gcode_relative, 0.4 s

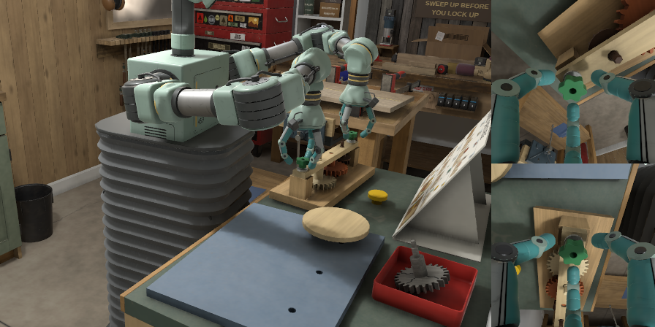R 409 -50 131, 0 0 -100, -83 56 0, 52, tips 0 -34 146, 30 17 146, -29 17 146. L 469 254 133, 0 0 -100, -25 -97 0, 52, tips 0 34 146, 29 -17 146, -30 -17 146. Base. Camera 732 -1208 565, -36 86 -35, 92 40 4

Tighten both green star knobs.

T1 G91 G1 X-0.6 Y-0.5 Z0.7 A-0.2 B0.0 C49.9 S50.5
T2 G91 G1 X0.4 Y0.3 Z0.5 A-0.1 B0.2 C49.6 S50.6
T2 M100 (middle) 0.4 1.0 0.0
